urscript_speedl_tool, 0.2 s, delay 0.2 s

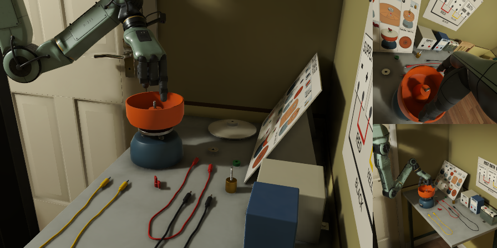R -89 277 914, 0 100 0, 44 0 -90, 82, tips 19 -13 147, 19 123 149, 8 53 90, -13 48 79. Base. Camera 485, 0 38 92, 100 1 0

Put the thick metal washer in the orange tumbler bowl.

speedl(in_tool([0.083, 0.026, -0.023, 0.00, 0.00, 0.00]), a=5)
rq_move(111)
set_thumb([0.000, 0.035, 0.001])
set_index([0.000, -0.033, 0.006])
set_middle([0.000, 0.000, 0.000])
set_ring([0.000, 0.000, 0.000])
set_base([0.000, 0.000, 0.00])
